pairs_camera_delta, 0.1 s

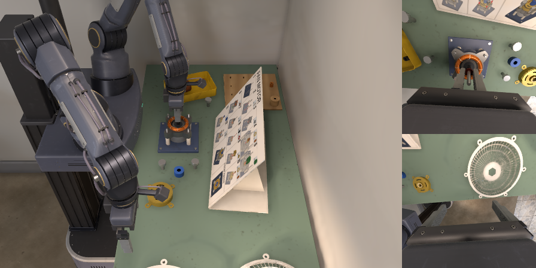R -168 220 936, 0 69 73, 0 73 -69, 110. L -82 -65 1395, 0 69 73, -1 73 -69, 19. Base. Camera 1086, 0 -69 -73

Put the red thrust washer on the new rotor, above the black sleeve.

R: position x=+0 y=+0 z=+0 rotation rx=-0.1 ry=+0.0 rz=+0.0 | L: position x=+0 y=+9 z=+10 rotation rx=-0.1 ry=+0.0 rz=+0.0 grip=-19 | base forward=+0 left=+0 turn_left=+0.0
